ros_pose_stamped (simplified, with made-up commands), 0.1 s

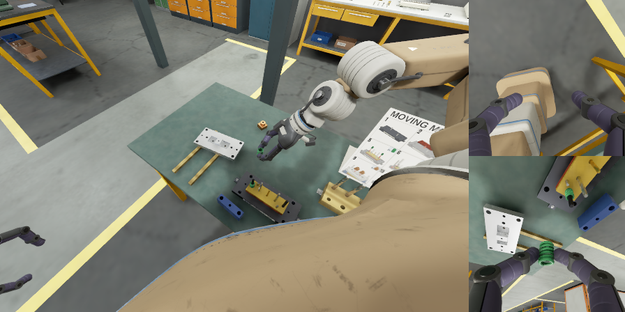R 315 -231 217, 28 41 -87, -83 56 0, 14, tips 0 -16 146, 0 15 147. L 289 417 171, 0 0 -100, 98 -18 0, 58, tips 0 38 145, 0 -37 146. Base. Head -24 56. Camera 80 -29 632, 51 -23 -83, -41 -91 0
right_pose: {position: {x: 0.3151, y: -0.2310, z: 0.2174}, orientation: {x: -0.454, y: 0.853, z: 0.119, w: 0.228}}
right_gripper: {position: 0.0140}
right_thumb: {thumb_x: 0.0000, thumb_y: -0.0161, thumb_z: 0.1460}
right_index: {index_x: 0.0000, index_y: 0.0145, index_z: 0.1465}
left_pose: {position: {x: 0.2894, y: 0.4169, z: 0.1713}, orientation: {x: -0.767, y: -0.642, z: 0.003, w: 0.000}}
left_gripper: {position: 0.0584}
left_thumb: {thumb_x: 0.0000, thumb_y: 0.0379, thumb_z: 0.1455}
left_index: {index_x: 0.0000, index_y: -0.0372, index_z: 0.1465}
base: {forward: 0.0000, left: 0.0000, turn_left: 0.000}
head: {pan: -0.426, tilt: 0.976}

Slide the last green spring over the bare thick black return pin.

right_pose: {position: {x: 0.3084, y: -0.2153, z: 0.2219}, orientation: {x: -0.478, y: 0.839, z: 0.130, w: 0.226}}
right_gripper: {position: 0.0002}
right_thumb: {thumb_x: 0.0000, thumb_y: -0.0124, thumb_z: 0.1449}
right_index: {index_x: 0.0000, index_y: 0.0106, index_z: 0.1451}
left_pose: {position: {x: 0.2893, y: 0.4170, z: 0.1714}, orientation: {x: -0.767, y: -0.642, z: 0.003, w: 0.000}}
left_thumb: {thumb_x: 0.0000, thumb_y: 0.0377, thumb_z: 0.1455}
left_index: {index_x: 0.0000, index_y: -0.0371, index_z: 0.1466}
base: {forward: 0.0000, left: 0.0000, turn_left: 0.001}
